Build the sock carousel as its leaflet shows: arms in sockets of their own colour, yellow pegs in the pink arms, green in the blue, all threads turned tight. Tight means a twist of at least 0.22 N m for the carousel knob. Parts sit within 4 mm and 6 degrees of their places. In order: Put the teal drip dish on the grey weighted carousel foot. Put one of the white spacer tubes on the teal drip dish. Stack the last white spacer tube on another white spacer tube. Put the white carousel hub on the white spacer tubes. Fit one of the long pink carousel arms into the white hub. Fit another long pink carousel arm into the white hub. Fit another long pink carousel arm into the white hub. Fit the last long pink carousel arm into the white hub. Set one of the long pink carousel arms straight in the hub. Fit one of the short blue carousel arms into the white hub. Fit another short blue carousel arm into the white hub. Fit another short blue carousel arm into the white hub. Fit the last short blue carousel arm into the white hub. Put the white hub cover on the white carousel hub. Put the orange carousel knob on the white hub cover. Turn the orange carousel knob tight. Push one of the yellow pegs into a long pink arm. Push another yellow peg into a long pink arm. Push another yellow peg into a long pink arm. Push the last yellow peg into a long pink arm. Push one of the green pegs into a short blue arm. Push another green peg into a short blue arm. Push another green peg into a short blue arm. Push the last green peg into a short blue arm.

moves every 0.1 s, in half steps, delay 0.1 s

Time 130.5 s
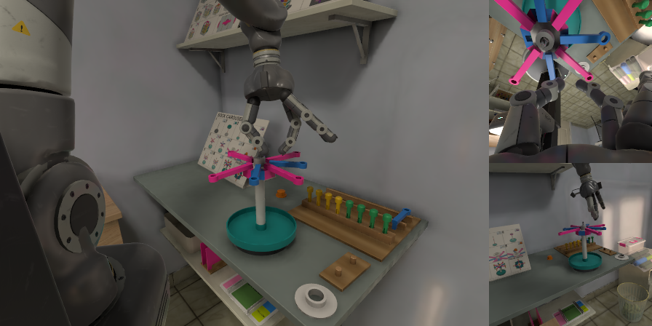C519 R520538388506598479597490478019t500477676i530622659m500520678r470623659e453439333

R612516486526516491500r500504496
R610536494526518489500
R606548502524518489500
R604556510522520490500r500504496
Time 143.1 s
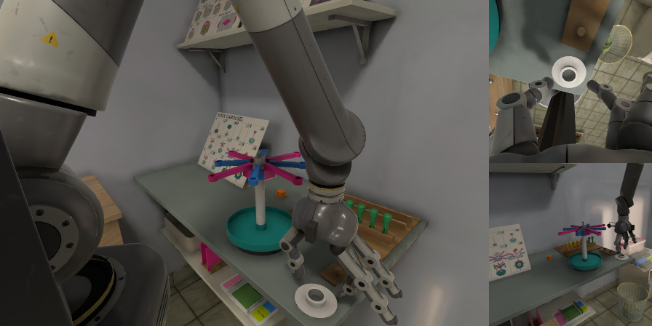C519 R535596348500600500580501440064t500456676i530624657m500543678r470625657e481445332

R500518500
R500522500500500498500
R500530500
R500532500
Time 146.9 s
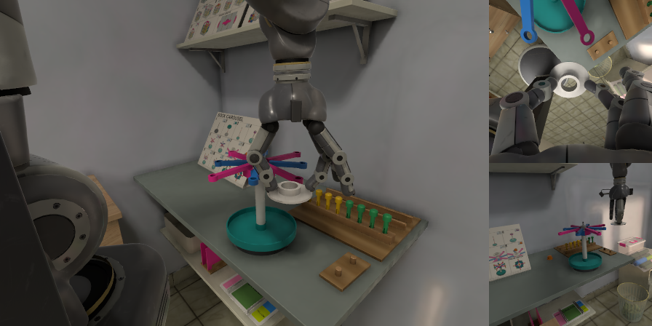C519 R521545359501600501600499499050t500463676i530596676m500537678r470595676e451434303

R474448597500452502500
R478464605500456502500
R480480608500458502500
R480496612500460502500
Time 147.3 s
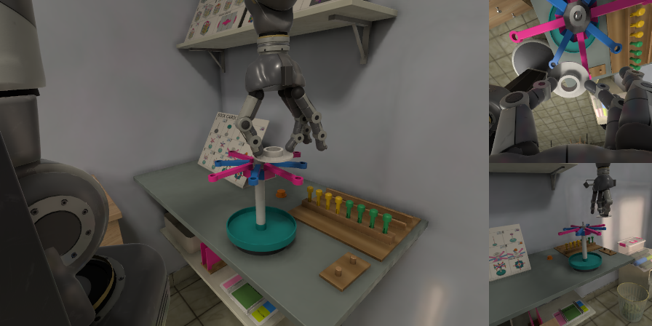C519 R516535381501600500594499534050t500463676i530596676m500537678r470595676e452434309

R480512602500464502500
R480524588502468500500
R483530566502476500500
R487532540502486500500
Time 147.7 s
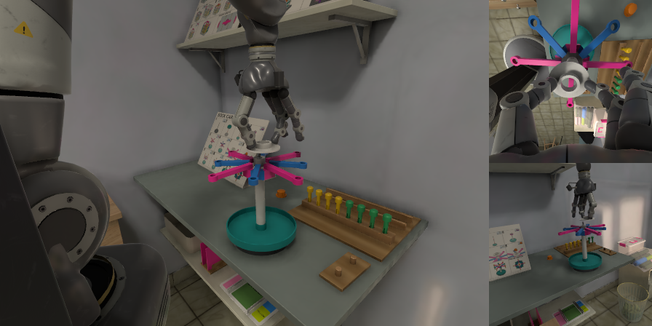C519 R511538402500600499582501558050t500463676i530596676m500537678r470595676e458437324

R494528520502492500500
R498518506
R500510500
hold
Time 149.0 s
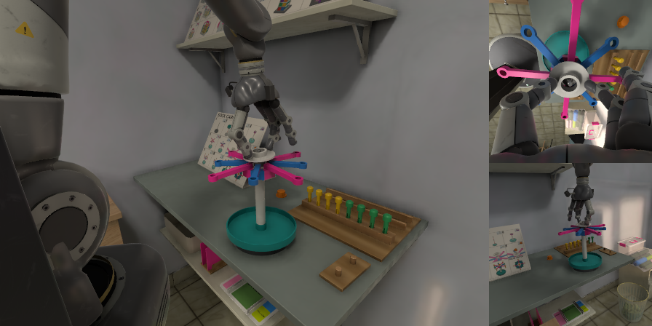C519 R509544405508599506579490561050t500463676i530596676m500537678r470595676e456437323

R502504500
R502504502
R502502502
R502502502
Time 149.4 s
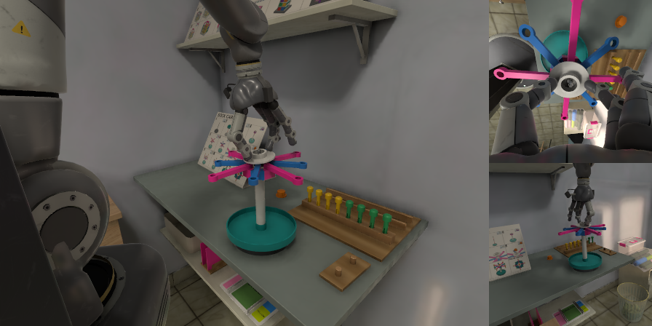C519 R509545405509599507578488561050t500463676i530596676m500537678r470595676e456436323

R504502502498500502500
R504502502494500506500
R502504502492500510500
R502506504494500510500
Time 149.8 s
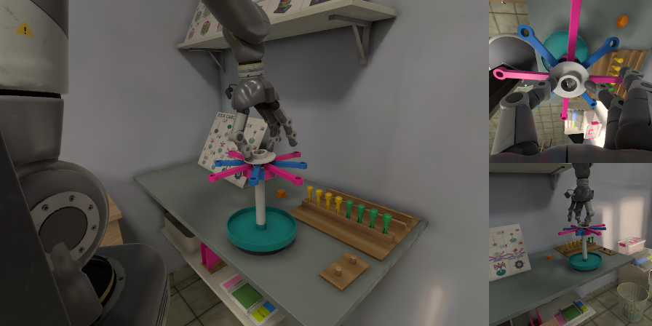C519 R510545406507600505579491561050t500463676i530596676m500537678r470595676e457437325

R502508502494500508500
R502508500
R502506500498500502500
hold
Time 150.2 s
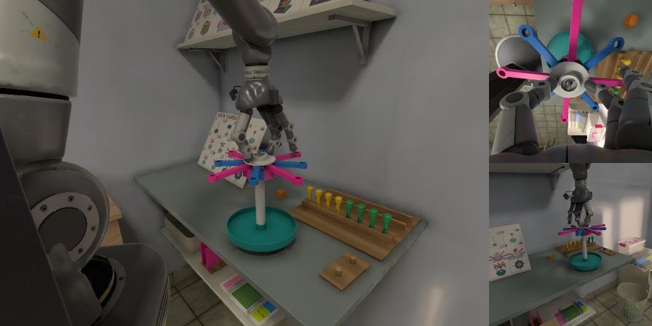C519 R510547406501600501579498561050t500463676i530596676m500537678r470595676e460438329

hold
R500500500
R500498500t500503500i500507497m500495499r500508496
R500496500t500496500i500520489m500502500r500517491
R500494500t500492500m500506500r500525485
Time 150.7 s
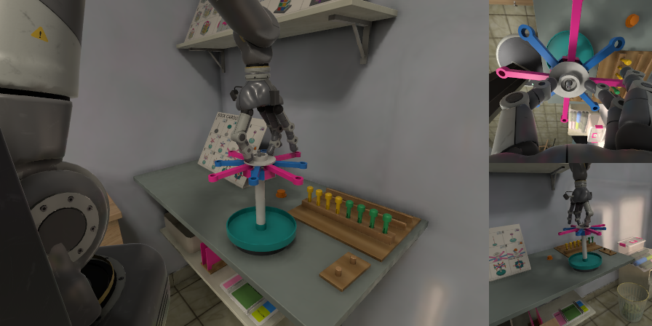C519 R510547406501600501579499561051t500463676i530600674m500537678r470599674e460439329

R500482500t500492500i500517488m500507500r500517489
R500470500i500512490r500513489
R498464500i500509492
R500466500
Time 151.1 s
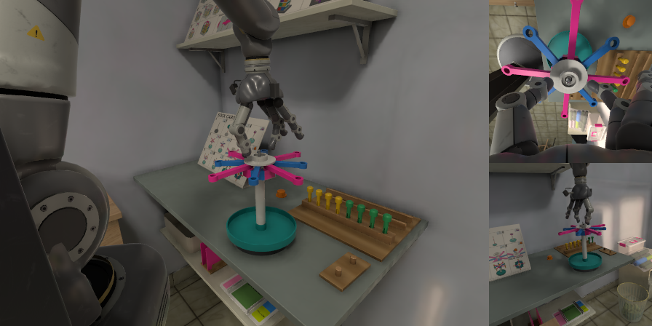C519 R510542406501600501579499561064t500455676i530621660m500543678r470621660e459438328

R500480500
hold
R500500500
hold
R500500502t500504500m500496500
R498496512500498500500t500507500m500494500
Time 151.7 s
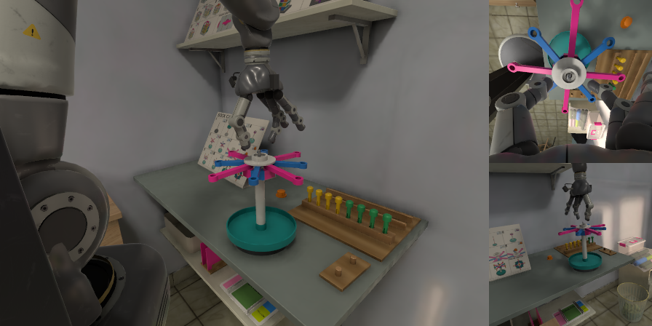C519 R510538406501600501579499561065t500455676i530624657m500543678r470624657e458438327

R495492528t500507499i500498502m500489498r500500501
R489488552498494498500t500503500i500501500m500497500r500501500e515510530
R488492574498492496500t500505500m500496500
R490504592498490494500m500498501
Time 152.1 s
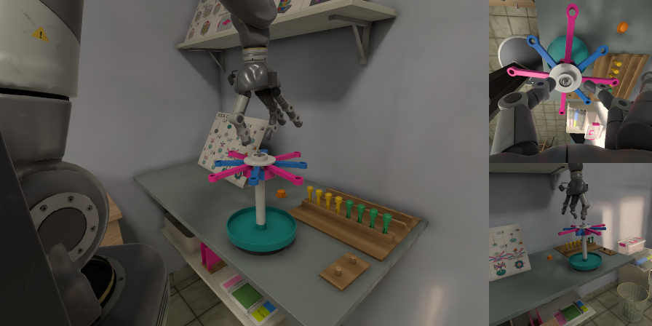C519 R509536412502600500577499564051t500461675i530624657m500535677r470626656e460439331

R490518602498488494500t500505499i500499501m500493499r500499501
R496538602498488496500t500514497i500495504m500477494r500496504
R504556598500488496500t500504499i500499501m500495499r500499501
R516570588502488496500t500498501i500501499m500507502r500501499
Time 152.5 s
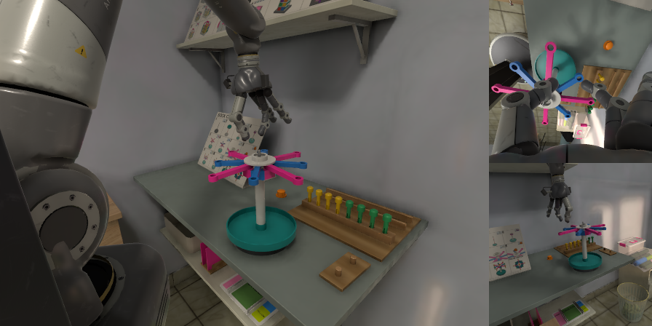C519 R507540434505600498572498570035t500467675i530624658m500526676r470624658e465447348

R520580580502490498500
R526586571502490500500m500507502
R533590565504490500500
R541592555506490500500
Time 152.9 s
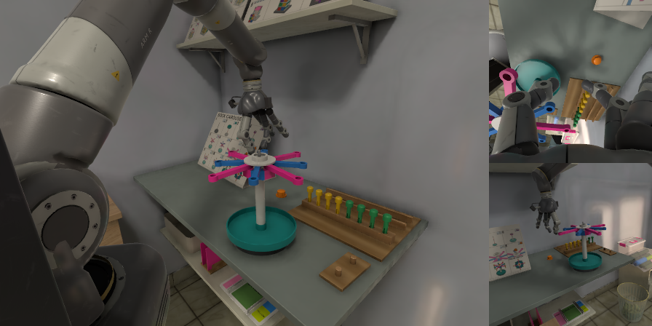C519 R511557452506600497566498575042t500466676i530624657m500532678r470624658e471462366

R545594549506488500500
R553596545506484502500
R559592539508482502500
R559582529508480502500
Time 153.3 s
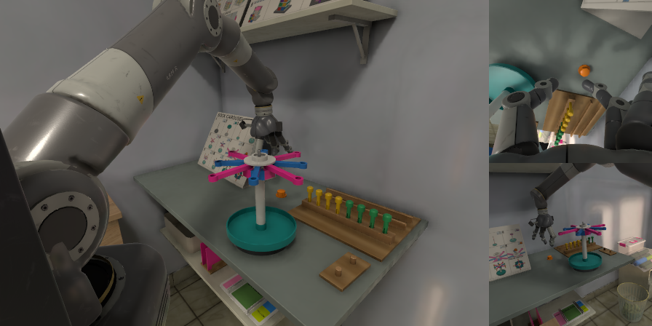C519 R521578464505600500558497581043t500466676i530624657m500532678r470624658e479479378

R552568521506478502500
R538548513504482502500
R526528505504488502500
R514510502
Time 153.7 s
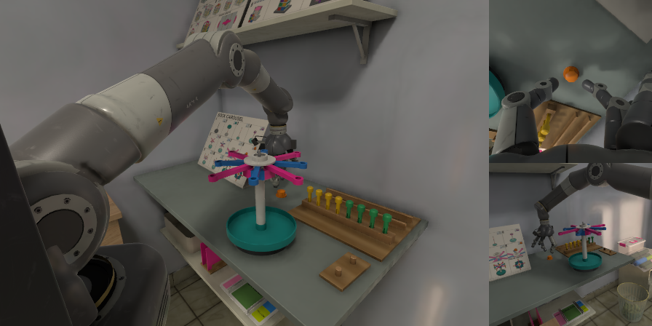C519 R531594469503600503545496589043t500466676i530624657m500532678r470624658e488494382

R504502500
hold
hold
hold
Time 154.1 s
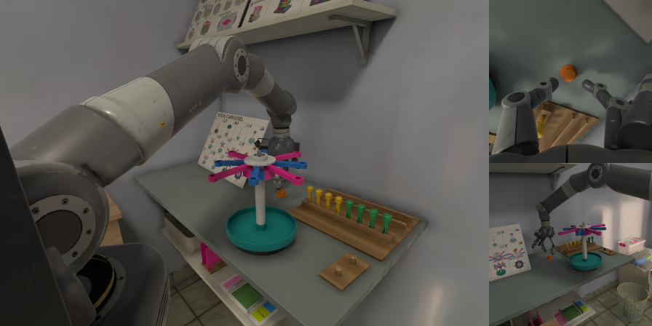C519 R533595469502600505543495590043t500466676i530624657m500532678r470624658e489495382

hold
R500512500
R498526500
R498538500
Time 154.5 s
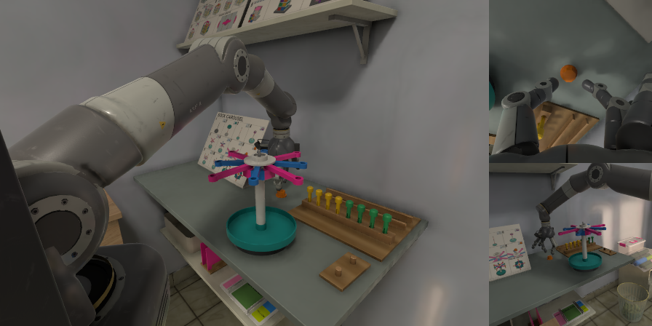C519 R533597469502600505543495590043t500466676i530625657m500532678r470624658e490496382

R498542502
R500534500
R500520500
R500508500
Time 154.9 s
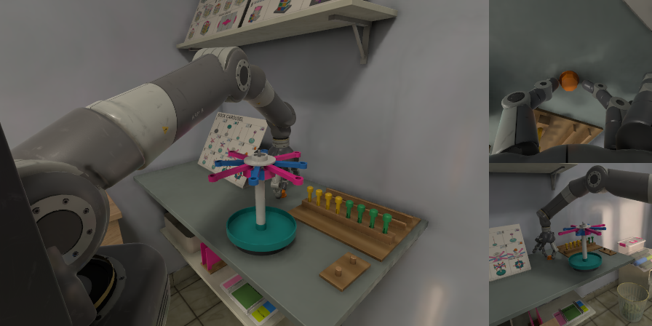C519 R533605469502600505543495590043t500466676i530625657m500532678r470624658e490500384

hold
hold
Rt500504500m500495500r500501499
hold
Rt500505500m500494500
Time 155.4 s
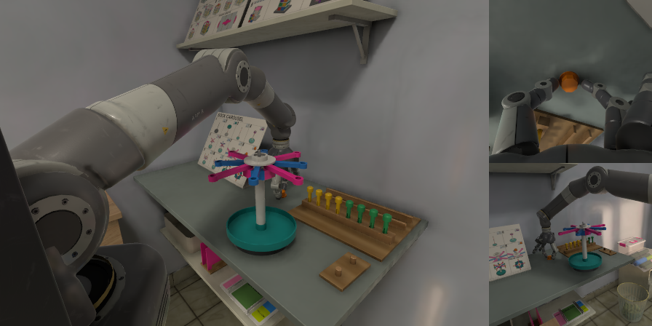C519 R533605469502600505543495590040t500467676i530625657m500530678r470623658e490501384

Rt500504500m500494500
Rt500504500m500495500
Rt500504500m500494500
Rt500504500m500494500
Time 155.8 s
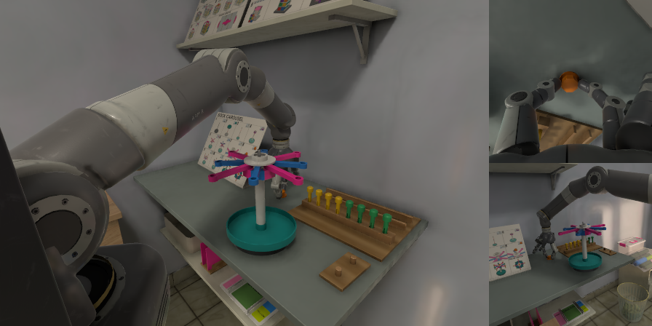C519 R533605469502600505543495590029t500471676i530625657m500524678r470623659e490501384

Rt500504499i500499501m500492497
Rt500514495i500494505m500478490r500498501
Rt500524490i500493506m500465482r500495504
Rt500527488i500492506m500463480r500492506
R500494500t500527489i500492506m500462480r500494505
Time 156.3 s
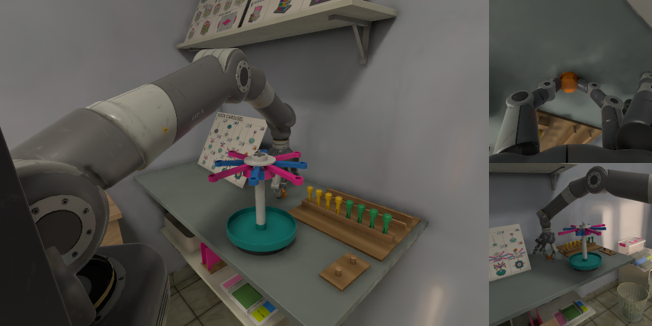C519 R533605470502600505543495590023t500473675i530620661m500520677r470618663e490501384

R500486498t500526490i500492506r500496503
R500470496500496498500i500492505r500498501
R500456492498492496500i500492505
R500436484498482494500i500492505r500498501
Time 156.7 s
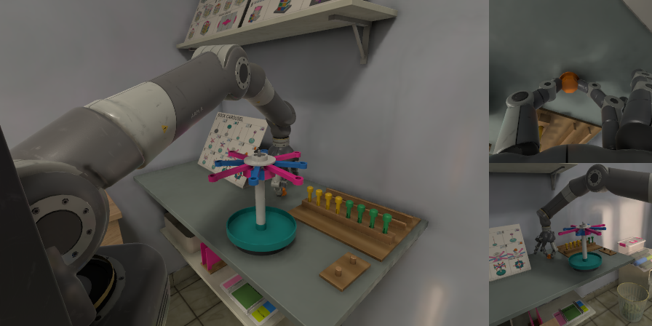C519 R533602469503600505542495591023t500474675i530610668m500520677r470609669e490498383

R497420472496470490500i500492505r500496503
R493404462496460484500i500492504r500495503
R489396458496450480500r500497502e471400449
R483392458496444480500i500496502r500501499
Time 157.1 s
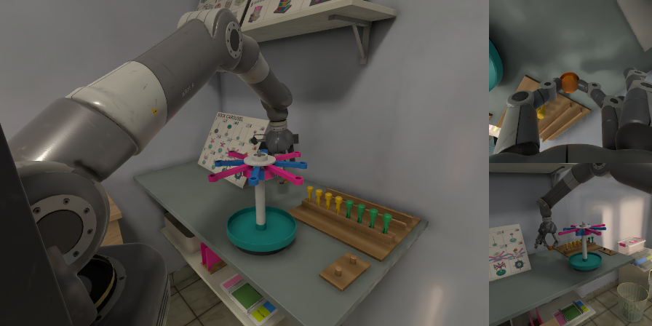C519 R533585463510599504521494598022t500474675i530600674m500520677r470606672e486482377

R479392456498442482500i500496501r500500499
R475392455500438484500
R473394453502436488500r500496502
R471400449502432492500r500493503
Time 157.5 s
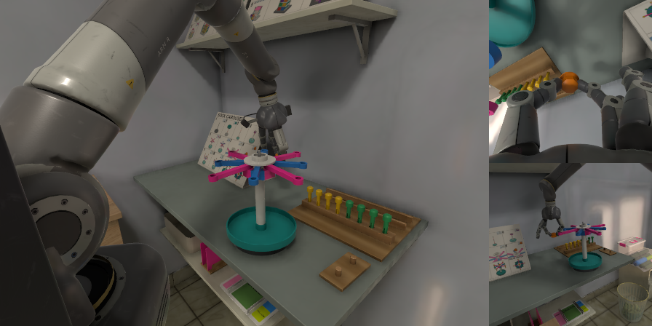C519 R528561454521597511475494597022t500474675i530594676m500520677r470604672e478460361

R469408445500430496500
R471424443496430502500r500495502
R473438441492434506500r500497502
R477454439490436508500
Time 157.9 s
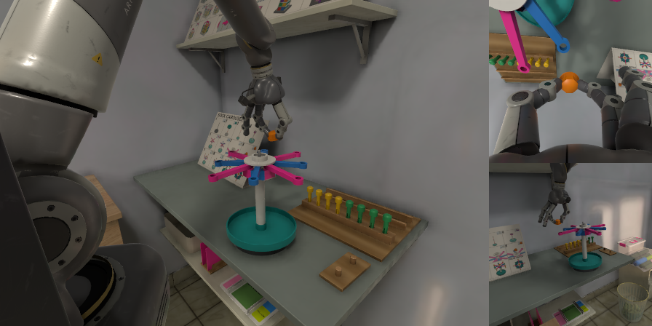C519 R521541442516596522429495570022t500474675i530594676m500520677r470597675e474446340

R477466433486434508500
R476478425482432508500
R474494415476430509500
R474508413476432505500
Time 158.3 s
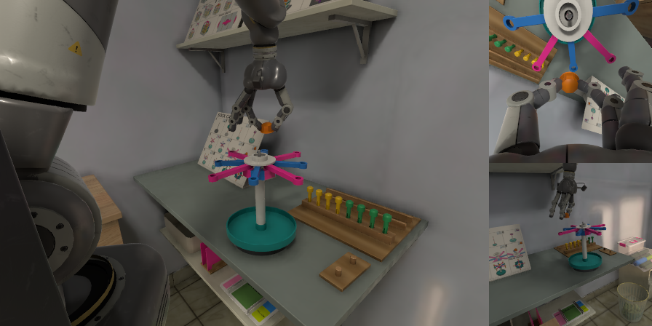C519 R516533427501598517404496527022t500474675i530594676m500520677r470595677e472441329

R476518419480440502500
R480520432484454500500
R487518454488470500500
R493512474492484500500
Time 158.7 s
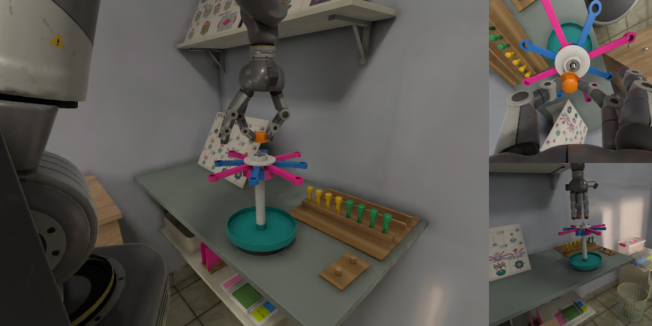C519 R510536409496600502402496482022t500474675i530594676m500520677r470595677e469439324

R498506490496494502500
hold
hold
R500502500
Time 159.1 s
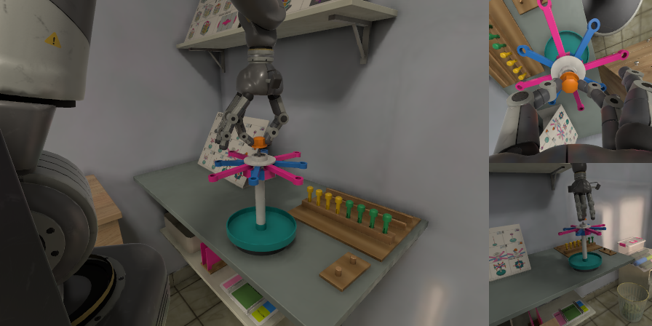C519 R509538405495600499403495475022t500474675i530594676m500520677r470595677e469439323

R500506500500500502500
R502512500
R502514500498500502500
R500514500
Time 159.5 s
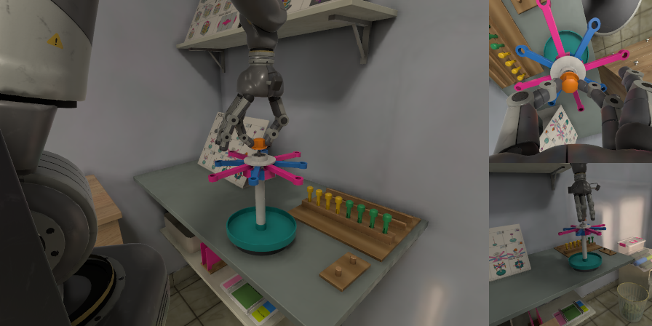C519 R509539405494600499403494475022t500474675i530594676m500520677r470595677e469439324

R500514500
R500512500
R500510500
hold
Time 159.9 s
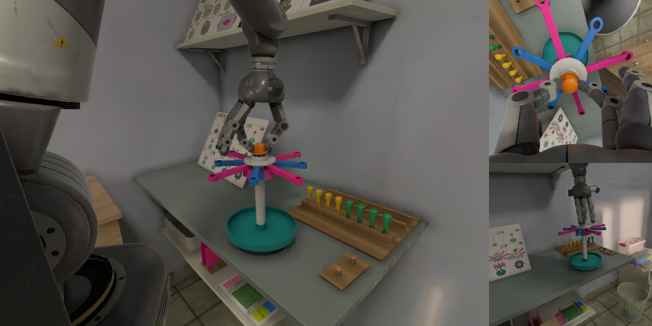C519 R509542405493600498404493475022t500474675i530594676m500520677r470595677e471440325

hold
R500502500500526500500
R500502500500556500500
R500502500500576500500
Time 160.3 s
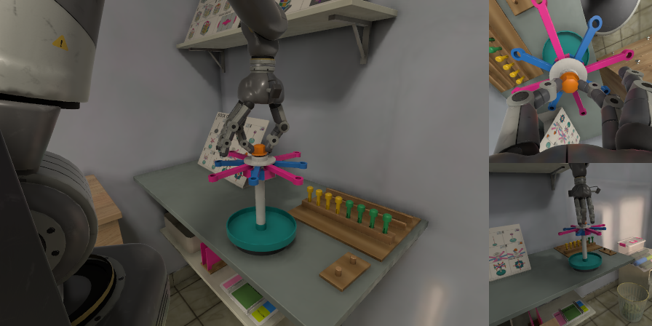C519 R509543405493600498402493483022t500475675i530594676m500520677r470595677e470439325

R500502502502590500500
R500502502502596500500
R502502502500594500500
R502502502500592502500
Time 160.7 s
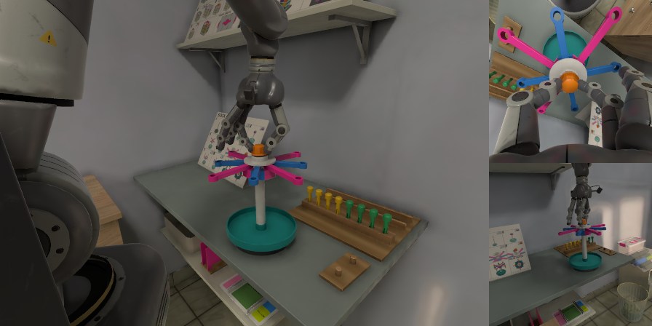C519 R509543405494600504412493546022t500475675i530594676m500520677r470595677e467438323

R502502502500590500500
R502502502500590500500
R502502502502590500500
R502502500502588500500
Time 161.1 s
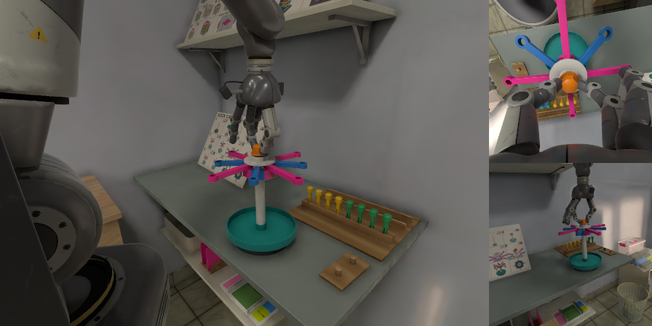C519 R509543406497600506463493593022t500474675i530594676m500520677r470595677e464438323

R502502500500588500500
R502502502500588500500
R502502500500588500500e498500498
R502502500502588500500
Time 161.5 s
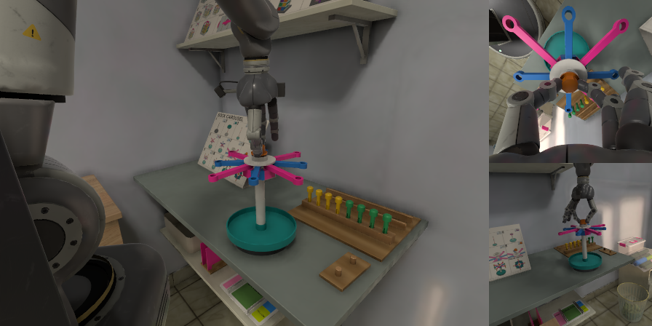C519 R510543406502600507530493595022t500474675i530594676m500520677r470595677e461437322

R502502500502588500500
R502502500500588498500
R502502500500588500500
R502502500500588500500
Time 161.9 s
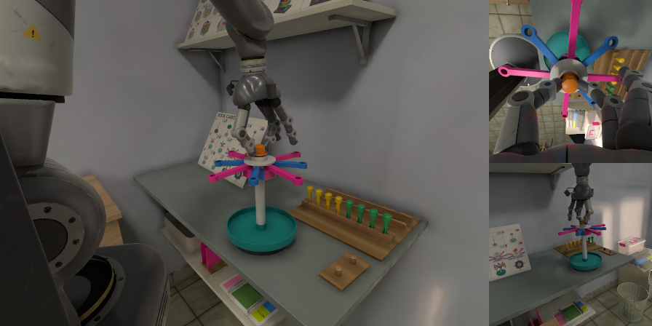C519 R510543405506600504584493554022t500474675i530594676m500520677r470595677e461437323

R502502500500590498500
R502502500500592498500
R502502500500592500500
R502502500500594500500
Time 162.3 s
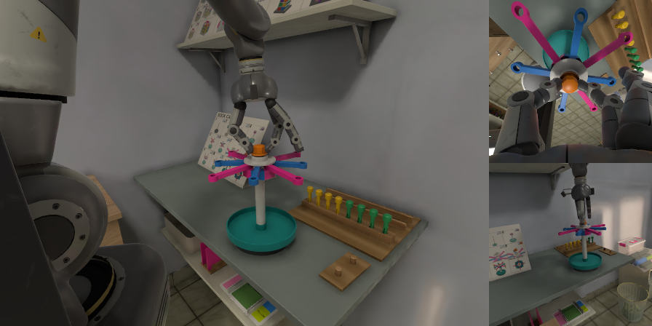C519 R510543405507600499599493487022t500474675i530594676m500520677r470595677e461438325

R502502500500596498500
R502502500500598498500
R500502500500600500500e510504512
R500502500500602500500
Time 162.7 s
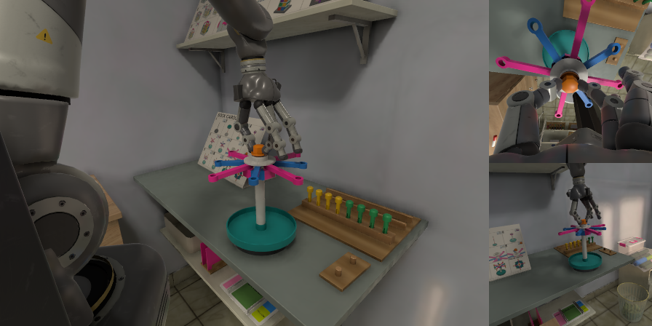C519 R510543405505600494564493424022t500474675i530594676m500520677r470595677e461439329

R502502500500604500500
R500502500500606498500
R500502500500606500500
R500502500500594500500
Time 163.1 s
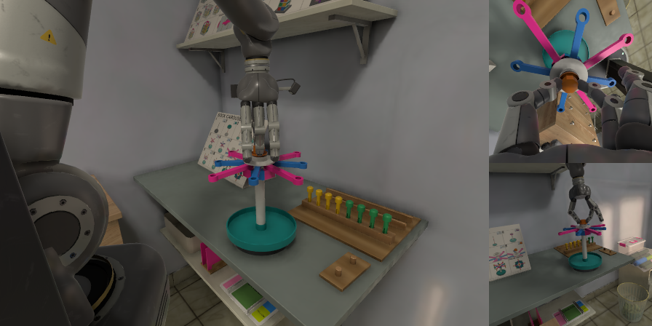C519 R509543405500600493489493401022t500474675i530594676m500520677r470595677e462439331

R500502500498580500500
R500502500498552500500
R500502500500520500500
hold
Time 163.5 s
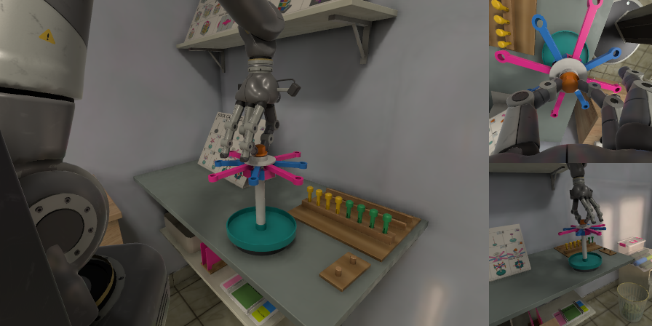C519 R509543405495600494435493424022t500475675i530594676m500520677r470595677e462440332

hold
Rt500517494m500474489
R500500500t500504499m500493498
Rt500499500m500501500
R500498500500494500500t500498500m500502500
R500498500500474500500t500496500m500502500
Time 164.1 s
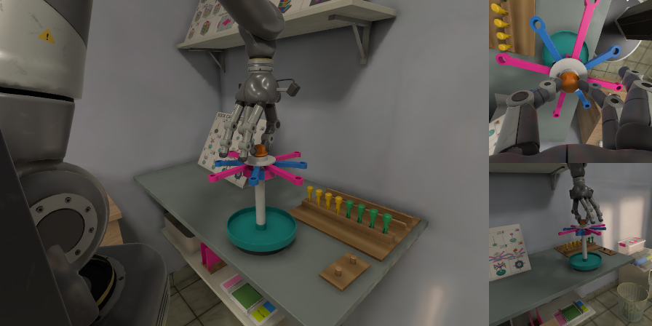C519 R509543405496600495434493425025t500474675i530594676m500522678r470595677e462439331

R500500500500448500500t500495500i500504498m500506500r500504498
R500500500500422500500t500493500i500514493m500507499r500516491
R500500500500404500500t500496501i500522487m500506500r500517490
R500498500500398500500t500499500i500520488m500503500r500516490
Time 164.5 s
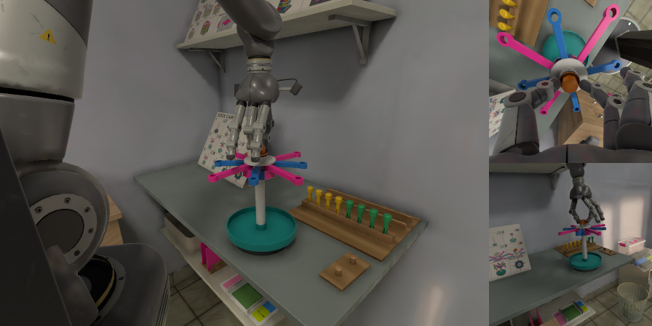C519 R509543405498600493466493406036t500468675i530599674m500528678r470600674e462439331

R500498500500396500500t500501501r500515489
R500500500500396500500t500501500i500508494r500512491
R500500500500398500500i500506495r500508493e504496484
R500498500500400500500i500505496
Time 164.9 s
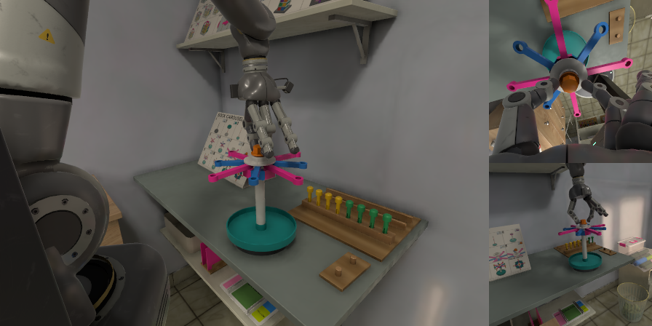C519 R510543405503600494545493411040t500467676i530619661m500530678r470621660e461439329

R502498498500400500500r500501499
R500500500500402502500r500505496
R500500500500406502500r500505496
R500500500500406500500r500502498
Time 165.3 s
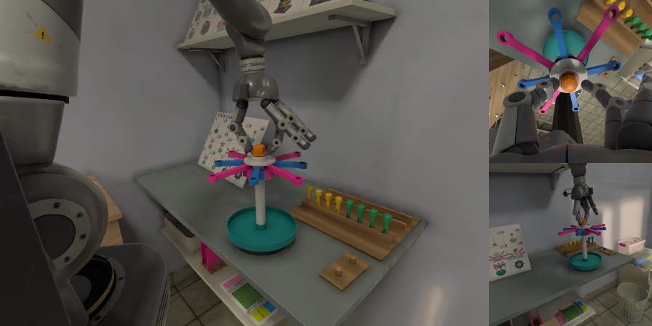C519 R510543405506600498594493468040t500467676i530624657m500530678r470622659e461438326

R500498500500408500500
R500498500500410500500r500501499
R502500500500410500500
R500500500500410502500
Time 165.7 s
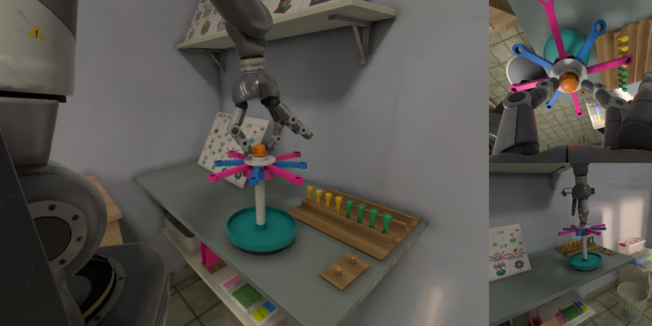C519 R510542406506600503592493539040t500467676i530624657m500530678r470622659e461437323

R498500500500410502500
R500500500500410500500
R500498500498410500500
R500498500498410500500
